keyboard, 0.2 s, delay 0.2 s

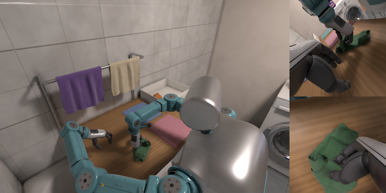R -38 718 637, 22 75 63, -25 67 -70, 8, tips 15 31 125, 21 53 126, 4 54 125. L -241 664 573, 17 98 10, -84 20 -50, 46, tips 15 -16 124, 21 -77 125, 4 -77 125. Base. Camera 762, -1 51 86, 100 1 0

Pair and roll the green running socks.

R> a1 s2 k3 j1 z15 thumb 0 -15 2 index 0 19 2 middle 0 14 1
